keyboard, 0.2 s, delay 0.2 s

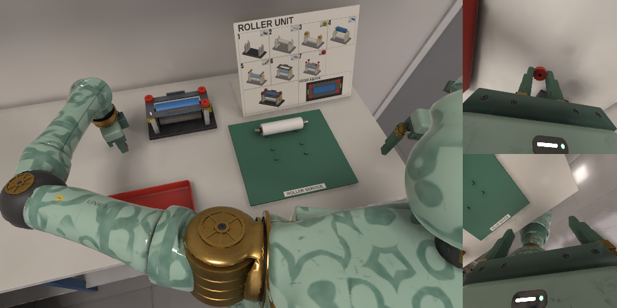R 426 517 325, 0 100 0, 99 0 -16, 110. L -328 662 441, 1 100 -1, -49 1 87, 25. Base. Camera 1584, 0 85 53, 100 0 0

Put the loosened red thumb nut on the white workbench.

L> a6 f19 s6 e1 x25
